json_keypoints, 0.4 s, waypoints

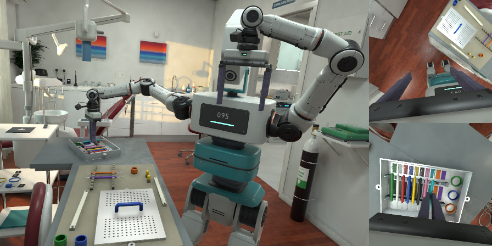R 135 -762 53, 0 0 -100, -35 -94 0, 7. L 287 103 400, 0 0 -100, 0 -100 0, 128. Base. Camera 1075 347 497, -85 -48 -21, -50 86 9
{"right": {"points": [135.1, -761.6, 172.9, 139.7, -749.0, 52.9, 130.1, -774.6, 53.0]}, "left": {"points": [287.0, 103.5, 519.8, 286.9, 29.4, 399.9, 286.9, 177.4, 399.8]}, "base": [0.0, 0.0, 0.000]}

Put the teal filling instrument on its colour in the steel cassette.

{"right": {"points": [135.4, -760.8, 161.7, 138.9, -751.4, 41.7, 131.8, -770.6, 41.8]}, "left": {"points": [286.9, 103.4, 519.8, 286.9, 29.3, 399.8, 286.9, 177.3, 399.8]}}
